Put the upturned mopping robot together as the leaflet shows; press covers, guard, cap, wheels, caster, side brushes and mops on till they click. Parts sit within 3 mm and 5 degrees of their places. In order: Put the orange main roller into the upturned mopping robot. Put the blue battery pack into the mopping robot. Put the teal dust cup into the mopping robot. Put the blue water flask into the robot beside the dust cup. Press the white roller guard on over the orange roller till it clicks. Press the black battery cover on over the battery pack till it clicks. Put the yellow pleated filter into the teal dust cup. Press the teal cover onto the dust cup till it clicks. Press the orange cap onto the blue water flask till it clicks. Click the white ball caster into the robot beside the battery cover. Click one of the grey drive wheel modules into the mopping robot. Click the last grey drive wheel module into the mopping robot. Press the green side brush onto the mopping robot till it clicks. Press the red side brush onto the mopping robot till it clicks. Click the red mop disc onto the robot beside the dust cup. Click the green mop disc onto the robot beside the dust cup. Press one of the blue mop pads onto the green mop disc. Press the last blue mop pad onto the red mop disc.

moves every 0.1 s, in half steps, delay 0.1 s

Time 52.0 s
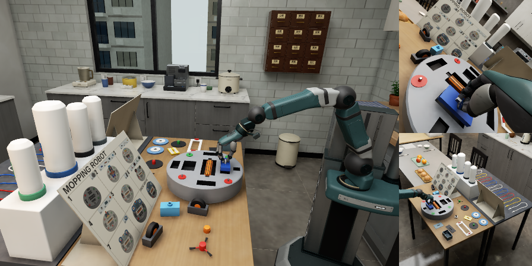C522 R530629495496600496400496503001t515538624i523555625m506554625e648558502

R500510500
R500512500
R500512500
R500512500
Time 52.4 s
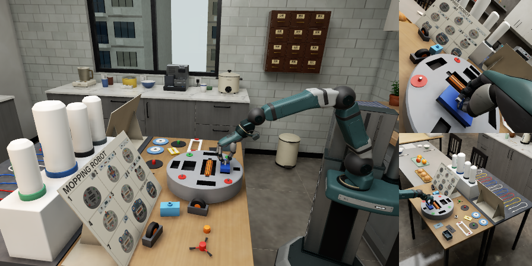C522 R530630495496600494400496505001t515538624i523555625m506554625e647558502

R500508500
hold
hold
R500512500
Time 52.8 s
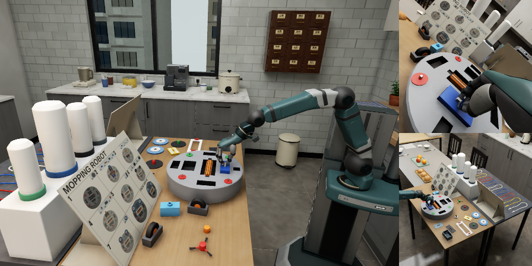C522 R530632495496600494400496505001t515538624i523555625m506554625e647558502

R500522500
R500526500
R502520499t500511496i499494497m500494497
R502512499t500504499i500498499m500498499
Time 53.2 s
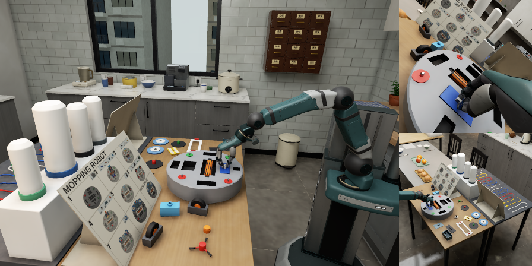C522 R530636495496600494400496505001t515538624i523555625m506554625e646559502

Rt500499500i500501500m500501500
Rt500497500i500503500m500503500
R500498500t500497500i500504500m500504500
Rt500498500i500503500m500505500
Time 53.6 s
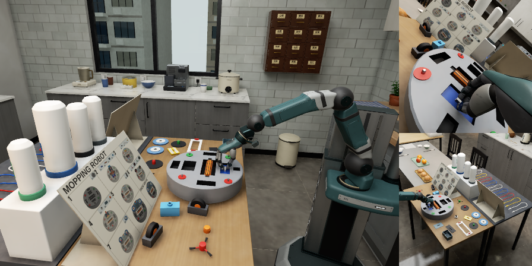C522 R530637495496600494400496505004t515536624i523556625m506555625e646559502

hold
Rm500504501
hold
Rm500504501
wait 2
R498480504t500488500i500512500m500517501
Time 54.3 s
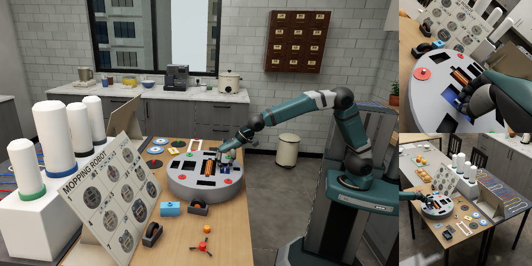C522 R530637495496600494400496505009t515534624i523559625m506558624e646559502

R496460517503500500500t500475500i500525500m500529500
R493460551506500500500t500471500i500528501m500534499
R492478583511502501500t500480500m500518500
R492494604513502500500m501505500
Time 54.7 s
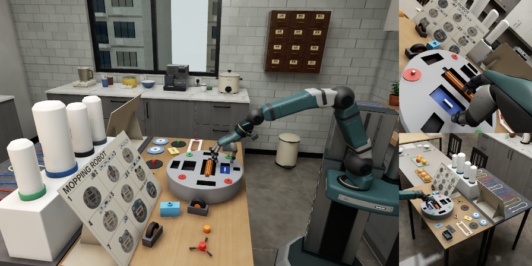C522 R529631502496600498400496505063t515510625i523585626m506590625e647559503

R494500613513504500500m501497501
R498502615513504500500
R504500615516502500500
R510500616516502500500
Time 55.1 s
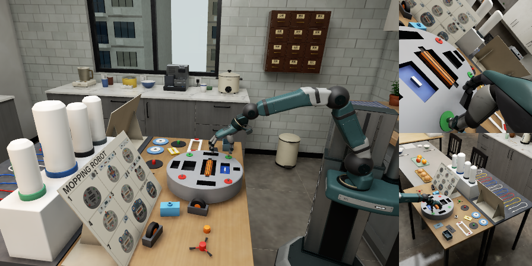C522 R528631524496600507400496507070t515504624i523589626m507590625e645560508

R512502616514502498500
R517504615513504497500
R521506614513504497500
R525506613514502498500
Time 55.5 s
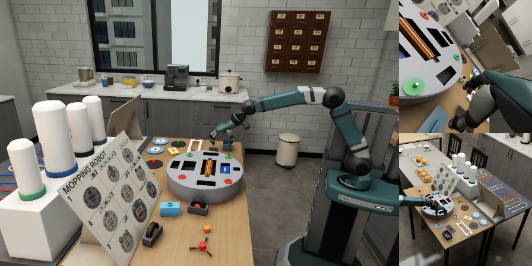C522 R531631548498599517400496509070t515504624i523589626m507589626e644561514

R528506613514502498500
R533508612515504495500
R536512609513504494500
R539516601512502495500
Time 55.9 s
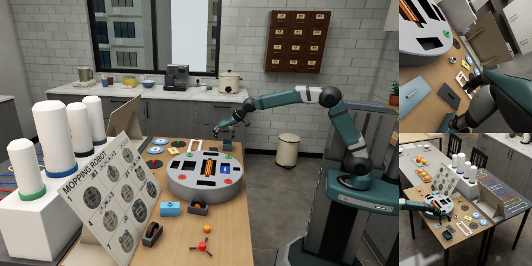C522 R536632568500597525401497510070t515504624i523589626m507589626e644562521

R537522589512502495500
R528528563509502498500
R516530537
R509518516
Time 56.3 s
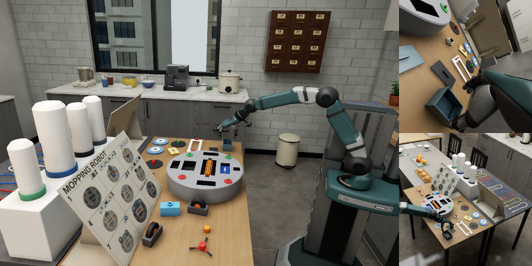C522 R543638586503595532401500512070t515504624i523589626m507589626e644563526

hold
hold
R500500500
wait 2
R500512497504496499500
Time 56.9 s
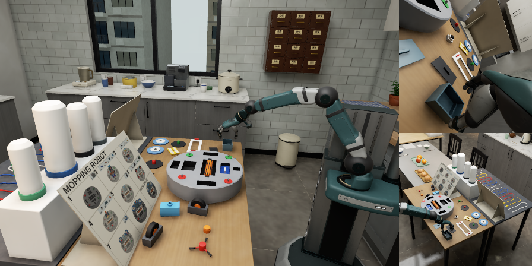C522 R544639588504594533401500512070t515504624i523589626m507589626e644564527

R499524496506492498500
R500532497504494499500
R500532500
R502530499
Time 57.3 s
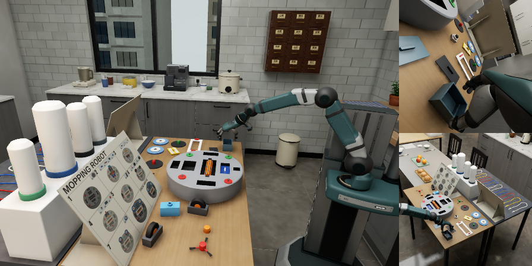C522 R544643587503593536400500509070t515504624i523589626m507589626e644564527

R500522500
R500512500
hold
hold
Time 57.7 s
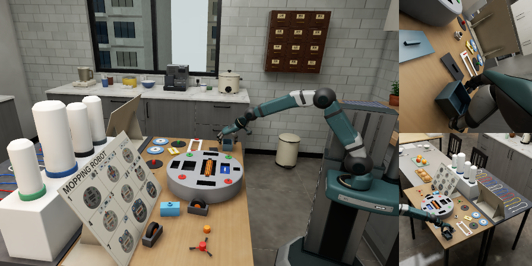C522 R544648587503593536400500509070t515504624i523589626m507589626e642565528

Rt500505500i500497500m500495500
hold
Rm500495500
Rt500503500i500497500
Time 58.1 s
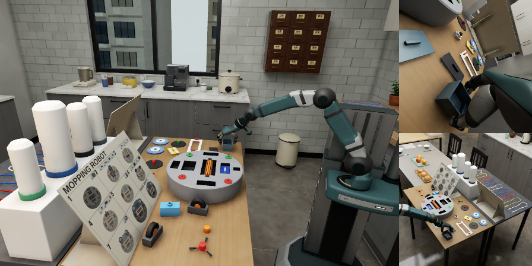C522 R544648587503593536400500509063t515508624i523587626m507585626e642565528

Rt500501500i500501500
Rt501505500i500499500m500497499
Rt500501500i500498500m500500499
R500498500496506501500t500505500m500497500
R500498500490512501500t500499500m500501501
R500498503486518502500
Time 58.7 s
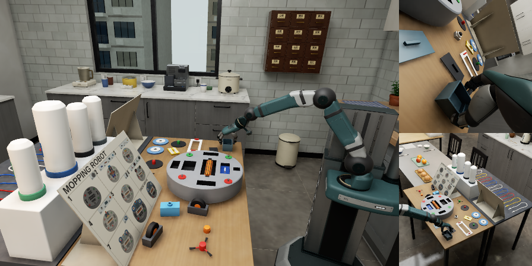C522 R544648587503594535400500510057t515511624i523584626m507583625e642565528

R498498504481522503500t500498500m500501500
R500498506480526504500
R501498504481526506500
R501498504480528507500
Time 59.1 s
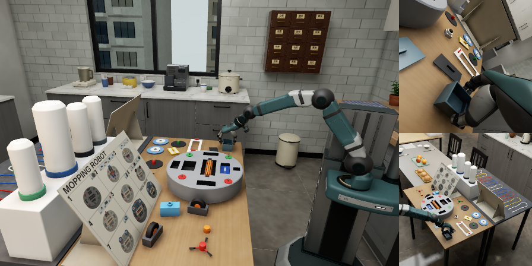C522 R544648587506597522403500525058t515510624i523584626m507583626e641566529

R500498503480528507500
R500498503482526507500
R501498504485524507500
R503498503488520508500
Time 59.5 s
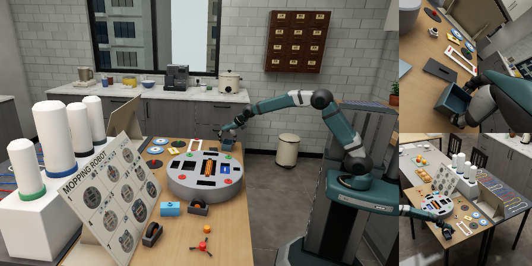C522 R544647587504600507410500543059t515510624i523584626m507584626e641567530

R503500503491516505500
R501500502494508502500
hold
hold
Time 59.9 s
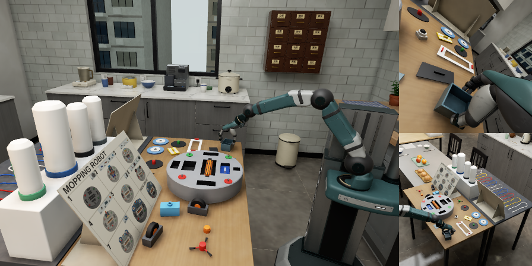C522 R544647588500600500415500553059t515510624i523584626m507584626e641567531

Rt500505500i500496500m500495500
hold
Rt501500500i500496500m499500500
Rt500499500i500495500
Ri500498500
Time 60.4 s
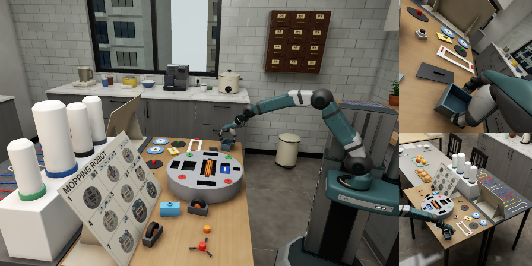C522 R544647588500600500415500553055t515511625i523580626m507582626e641567531

Rt500507499i500498499m500496499
Rt501514499i500496499m500493499
Rt501518498i500493499m500491498
hold
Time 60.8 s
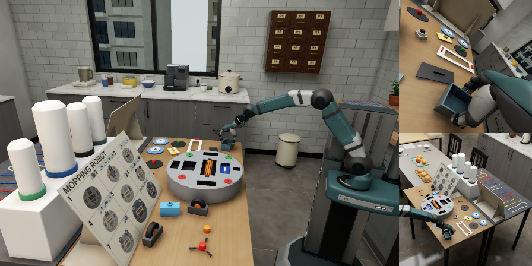C522 R544647588500600500415500553054t515512624i524579625m506582625e641567531

Rt500517498i499491499m500491498
hold
hold
R500476500
R499452498
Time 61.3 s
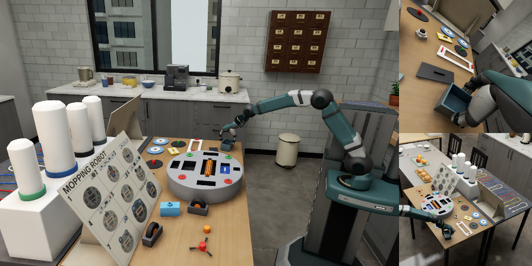C522 R544647588500600500415500553053t515512624i523579625m506581625e641567531

R496428495
R489414494
R477408485500496500500
R465410477500492500500
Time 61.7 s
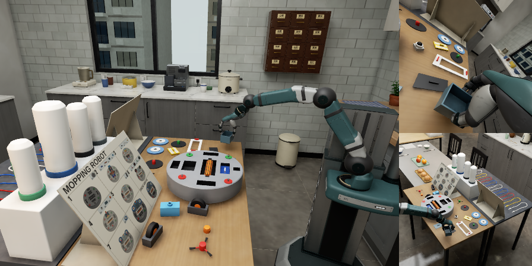C522 R542632587500600500415500553053t515512624i523578625m506581625e643565529

R450428464500490500500
R439450457500488500500
R442474457500490500500
R453490464500492500500
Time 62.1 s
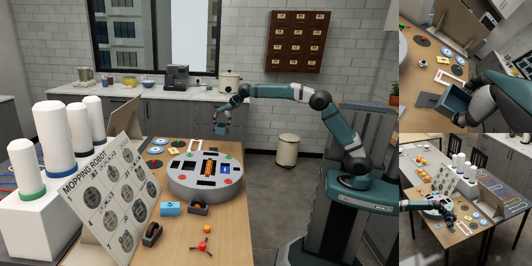C522 R532618580500600500411500546053t515512624i523578625m506581625e639568528

R473498478
R489500491
hold
R500498497501500502500
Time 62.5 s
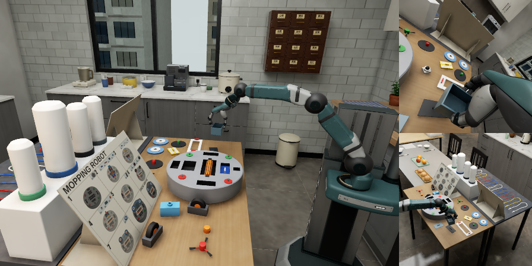C522 R527618576500600500410501544053t515512624i523578625m506581625e634571528

hold
hold
hold
hold
B507500502
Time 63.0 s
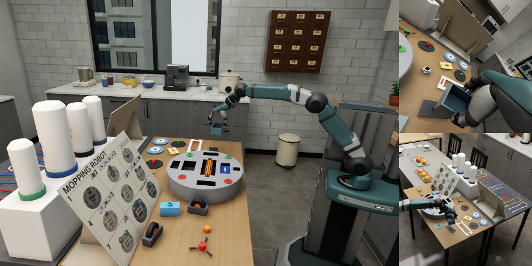C522 R527618576500600500410500544053t515512624i523578625m506581625e635571527

B520500506
B536500511
B548501515
B557501517
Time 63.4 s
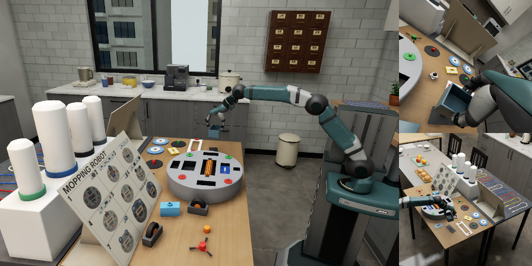C522 R522618563500600500409500542053t515512624i523578625m506581625e631571520

Rt502517498m500491499 B561501517
B562501517
B560501518
B553501515
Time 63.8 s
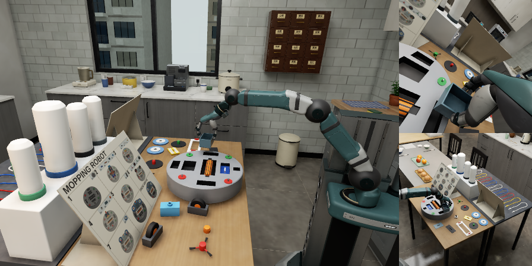C522 R509618531500600500407500537053t516512624i523578625m506581625e621571494

B542501512
B529500508
B514500503
hold
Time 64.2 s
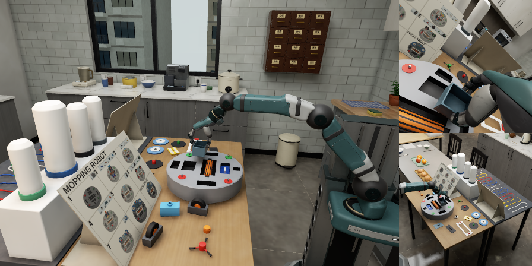C522 R502618511500600500406500534053t516512624i523578625m506581625e614571475

hold
hold
R499500498500500500500
R500500500
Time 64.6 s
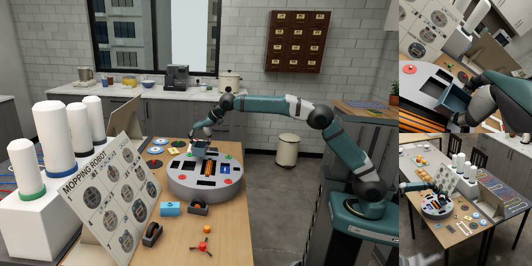C522 R502618511500600500406500534053t516512624i523578625m506581625e614571474

hold
Rt499517498i500492499
hold
hold
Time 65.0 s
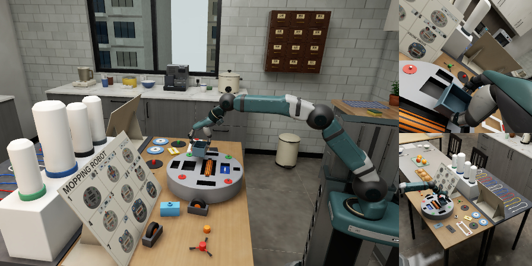C522 R502618511500600500406500534053t516512624i524578625m506581625e614571474

R481500484500496500500
R462502466500492500500
R446510450500490500500
R444516447500490500500
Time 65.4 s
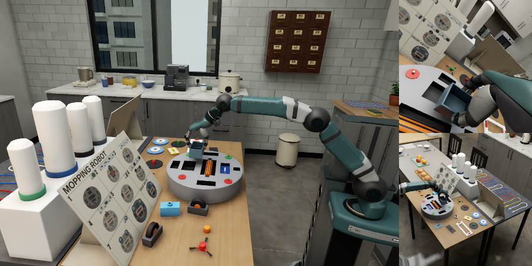C522 R497618507500600500405500531053t515512624i524578625m506581626e611573474

R459526458500492500500
R477532474
R492524488
R498514497
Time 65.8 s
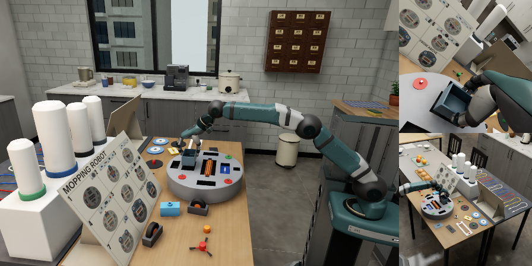C522 R490624499500600500404500526053t515512624i524578625m506581626e604580472

R500508500500500500500
R500504500t502517498
hold
hold
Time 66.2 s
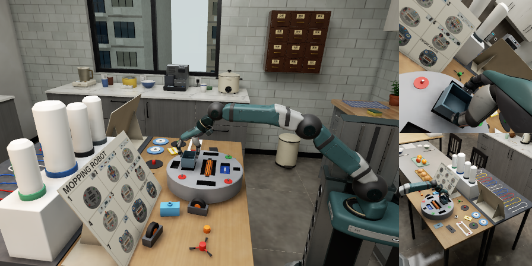C522 R490625499500600500404500526053t515512624i524578625m506581626e604580472

hold
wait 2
R500506500
R501510502502498499500
R501512502
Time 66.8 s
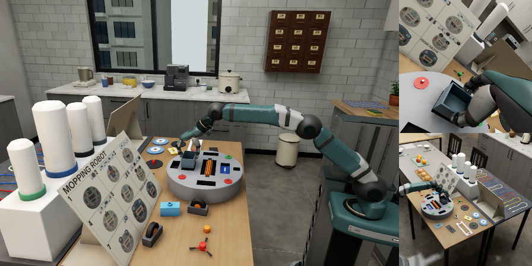C522 R490626499500600500404500526053t516512624i524578625m506581626e604580472

R500512500
R500512500
R500510500
R500506500
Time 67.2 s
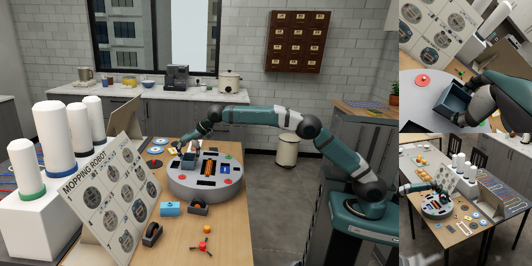C522 R490628499501600500403501526053t516512624i524578625m506581626e604580472

hold
hold
hold
R500512500
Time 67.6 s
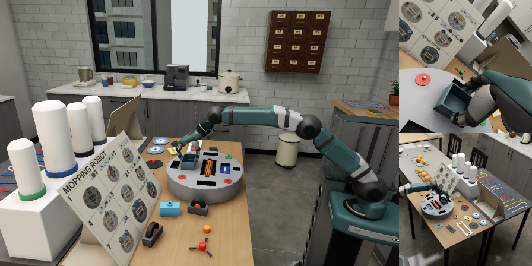C522 R490629499501600500403501526053t516512624i524578625m506581626e604580472

R500524500
R502528499500498500500
R502524499t500513499i499494500m500493499
R502514499t500504500i500498500m500498500
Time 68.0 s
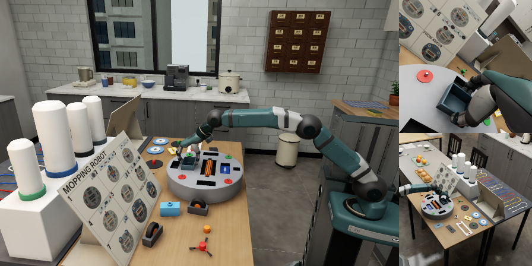C522 R490634499501600501403501525053t516512624i524578625m506581626e604580472

Rt500499500i500501500m500501500
R500500500500500500500t500497500i500503500m500503500
Rt500495500i500505500m500505500
Ri500507500m500505500
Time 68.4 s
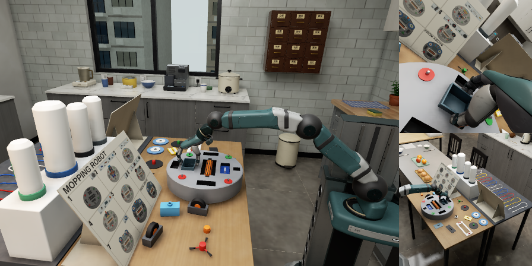C522 R490635499501600501403500525058t516509624i524581626m506583626e604580472

Rt499498500i500505500m500503500
hold
hold
Rt500501500
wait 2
R500476500t500505500i500496500m500495500
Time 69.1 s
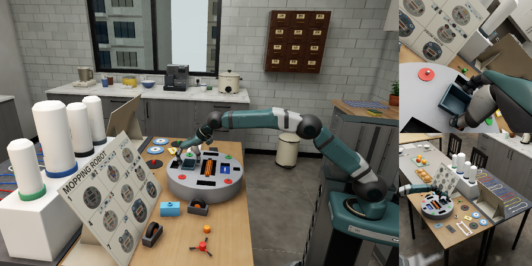C522 R490635499501600501403500525064t515507624i524586626m506587626e604580472

R502452503498502501500
R510440518495512506500i500496500m500495500
R517444532490522510500t500504500i500495500m500496500
R522458538486528512500t500502500i500499500m500498499
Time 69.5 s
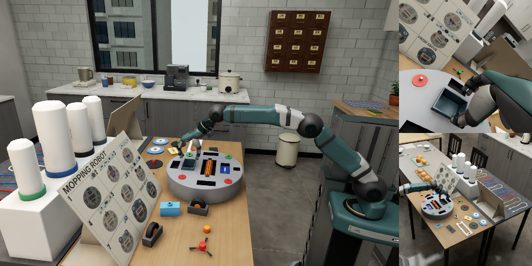C522 R491626501498600498405498531055t515512624i524582626m506582626e605579472

R523478537486528512500t500508500i499496500m500496499
R521492534489524512500t500502500i500498500m500498500
R517498527492518510500t500507499i500495499m500495499
R509500516495510506500t500498500i501500500m500501500
